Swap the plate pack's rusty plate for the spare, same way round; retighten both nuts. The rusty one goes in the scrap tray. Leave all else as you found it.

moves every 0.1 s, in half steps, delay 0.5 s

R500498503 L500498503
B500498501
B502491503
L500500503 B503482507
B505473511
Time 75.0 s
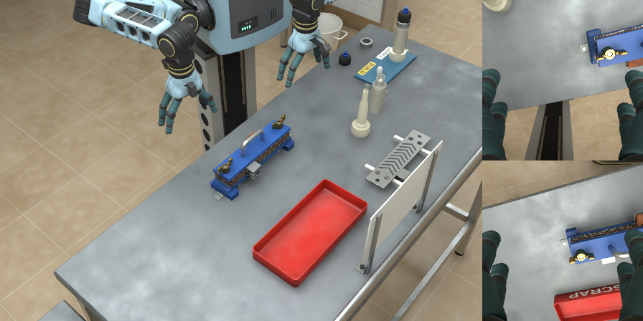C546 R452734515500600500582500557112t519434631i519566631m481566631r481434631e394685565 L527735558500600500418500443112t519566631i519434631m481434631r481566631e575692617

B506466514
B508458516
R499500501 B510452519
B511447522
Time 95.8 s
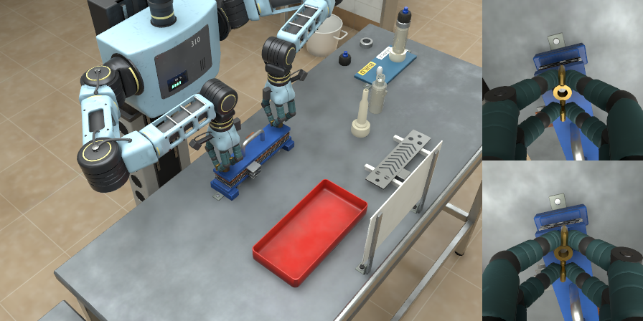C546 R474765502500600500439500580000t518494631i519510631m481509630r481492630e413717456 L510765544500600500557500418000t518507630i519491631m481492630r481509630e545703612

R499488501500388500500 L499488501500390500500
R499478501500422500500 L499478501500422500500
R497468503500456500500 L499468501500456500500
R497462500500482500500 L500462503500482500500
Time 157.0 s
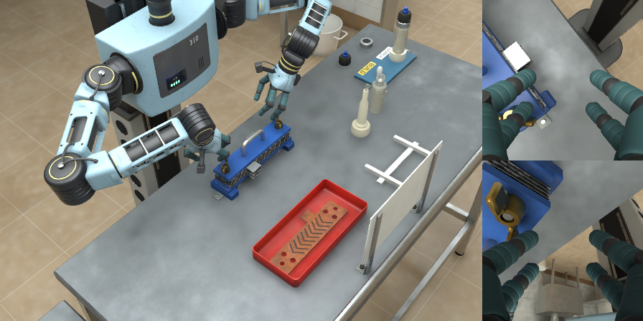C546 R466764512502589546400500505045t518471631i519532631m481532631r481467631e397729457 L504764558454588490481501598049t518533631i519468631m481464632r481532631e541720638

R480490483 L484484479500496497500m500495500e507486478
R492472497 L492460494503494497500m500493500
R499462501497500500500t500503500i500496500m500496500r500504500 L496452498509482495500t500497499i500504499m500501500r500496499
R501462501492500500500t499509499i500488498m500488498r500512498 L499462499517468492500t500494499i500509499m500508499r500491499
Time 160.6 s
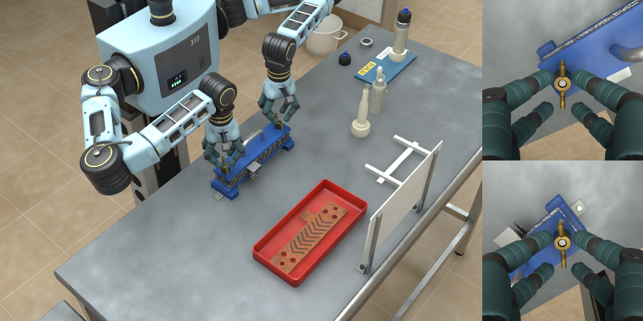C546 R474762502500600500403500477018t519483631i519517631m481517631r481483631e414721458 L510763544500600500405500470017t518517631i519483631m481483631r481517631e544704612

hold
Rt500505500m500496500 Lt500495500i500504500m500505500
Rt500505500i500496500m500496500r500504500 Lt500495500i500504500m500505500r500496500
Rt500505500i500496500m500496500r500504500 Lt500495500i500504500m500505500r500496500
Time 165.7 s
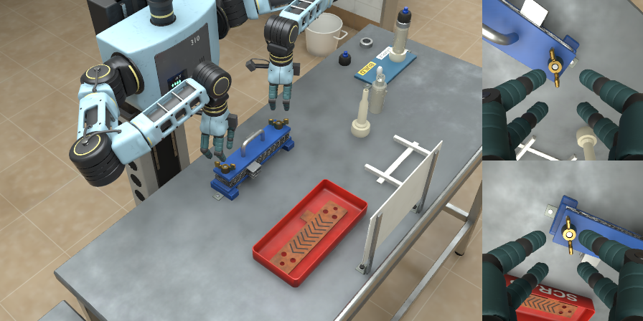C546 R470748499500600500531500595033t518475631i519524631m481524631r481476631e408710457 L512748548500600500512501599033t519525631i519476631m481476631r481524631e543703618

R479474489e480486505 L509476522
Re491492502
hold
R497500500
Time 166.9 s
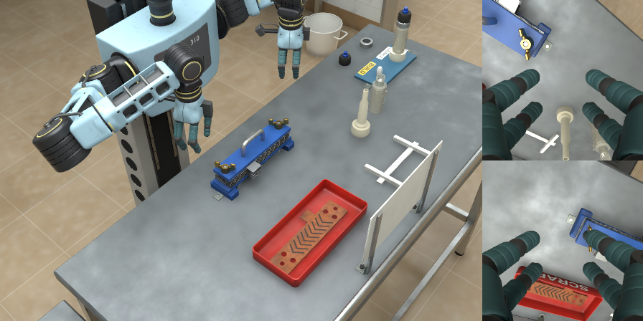C546 R458733492500600500531500595042t518471631i519529631m481529631r481471631e394702458 L518734560500600500512500599042t519529631i519471631m481471631r481529631e541701630

hold
hold
hold
hold
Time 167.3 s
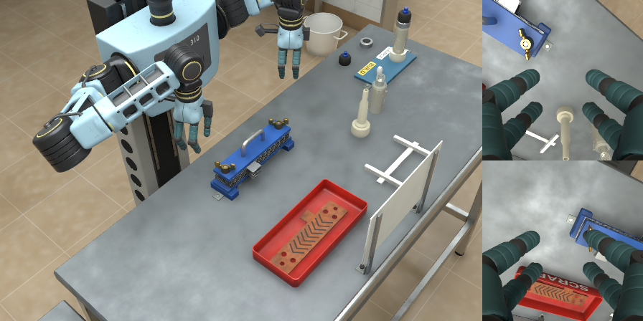C546 R459733492500600500531500595042t518471631i519529631m481529631r481471631e394702458 L518734560500600500512500599042t519529631i519471631m481471631r481529631e541701630

done
